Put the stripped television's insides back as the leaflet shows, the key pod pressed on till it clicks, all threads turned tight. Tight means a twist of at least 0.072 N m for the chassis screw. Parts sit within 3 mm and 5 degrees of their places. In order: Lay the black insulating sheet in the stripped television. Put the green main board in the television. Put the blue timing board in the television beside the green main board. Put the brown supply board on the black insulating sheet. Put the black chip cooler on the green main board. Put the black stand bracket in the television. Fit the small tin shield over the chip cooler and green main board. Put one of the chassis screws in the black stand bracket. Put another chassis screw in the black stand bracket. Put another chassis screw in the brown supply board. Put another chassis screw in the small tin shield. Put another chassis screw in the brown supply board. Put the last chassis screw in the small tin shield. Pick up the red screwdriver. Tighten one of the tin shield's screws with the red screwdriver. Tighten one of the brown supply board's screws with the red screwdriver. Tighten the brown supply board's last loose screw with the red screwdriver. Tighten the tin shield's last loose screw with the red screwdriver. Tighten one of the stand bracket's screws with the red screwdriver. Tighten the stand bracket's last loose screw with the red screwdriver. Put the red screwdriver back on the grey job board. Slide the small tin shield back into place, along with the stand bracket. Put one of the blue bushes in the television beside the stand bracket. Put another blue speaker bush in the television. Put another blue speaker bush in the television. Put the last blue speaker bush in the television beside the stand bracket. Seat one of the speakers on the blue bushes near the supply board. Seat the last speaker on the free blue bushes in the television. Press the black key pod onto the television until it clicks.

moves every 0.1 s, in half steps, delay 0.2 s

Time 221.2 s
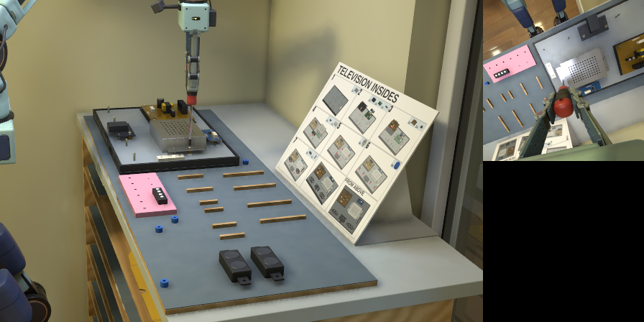C521 R477612669500600500464500593030e394536699

R500500500500394500500
R498498500500394500500
R498498500500394500500e491468465
R498500502502394500500
R500500502502394500500
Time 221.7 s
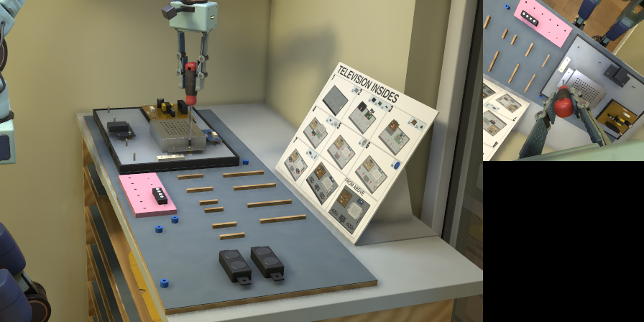C521 R476612669500600499402500519030e392527690

R500498498500394500500e497472464
R498498498500394500500
R498500500500396500500
R498500500502394500500
R498500500502396500500e502484466
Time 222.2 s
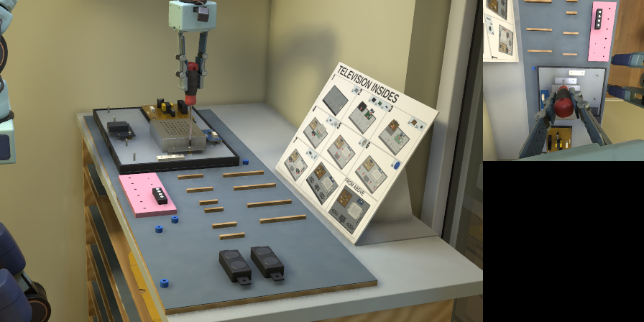C521 R476612669500600499432500427030e392519679

R500500498500394500500
R500500500500394500500
R500498500500396500500
R500500498500394500500
R500500498500394500500e504494478
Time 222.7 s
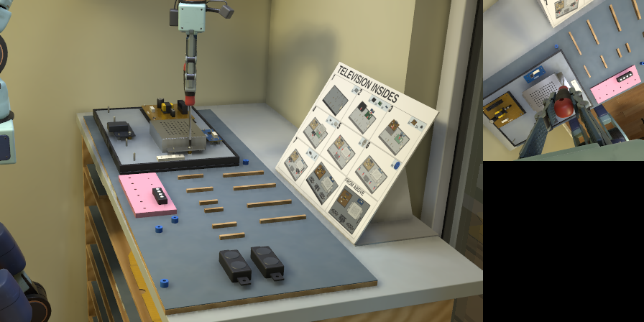C521 R476612669501600500525500403030e392515669

R502500500502394500500
R502500500500396500500
R502498498500394500500
R500498500500400500500
R500500500500440500500
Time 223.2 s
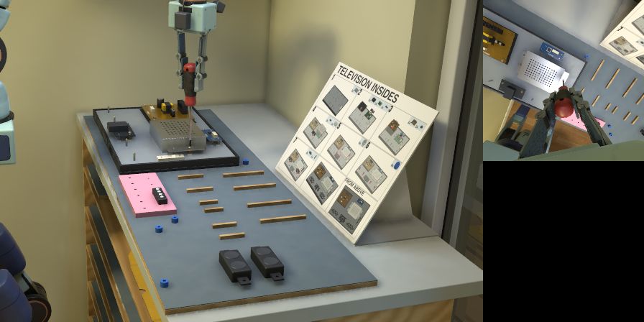C521 R477612669500600500595500470030e393513662

hold
R500500500500496500500
hold
hold
R500504500
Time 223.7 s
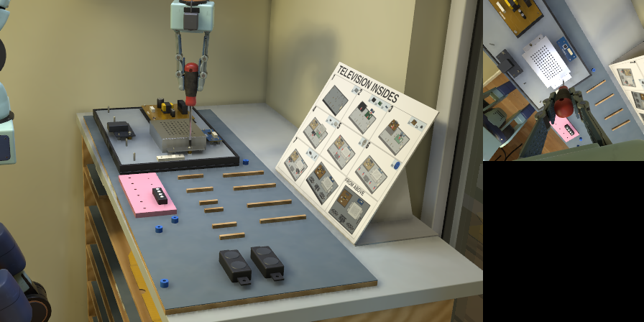C521 R477612669501600500600499497030e394513661

R500506502
R498508502
R498506500500506500500
R500504500500532500500e499504514
R500504500500560500500
